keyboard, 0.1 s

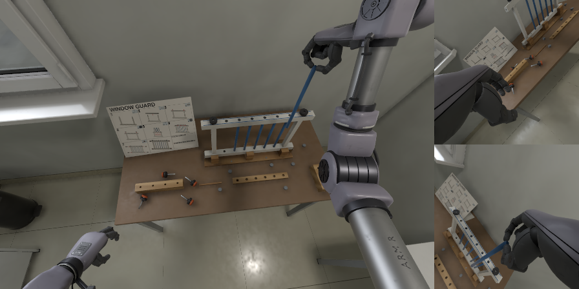R 274 361 456, 0 100 0, -49 0 87, 0, tips 14 35 108, 22 56 110, 5 45 63, -12 42 56, -28 40 51. L -357 727 23, 0 100 0, -15 0 -99, 41, tips 15 -19 124, 23 -74 125, 5 -75 126, -11 -40 66, -27 -38 59. Base. Head -6 60. Camera 990, 0 87 50, 100 0 0

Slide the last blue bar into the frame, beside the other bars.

R> a21 r10 w6 q1 L> x1
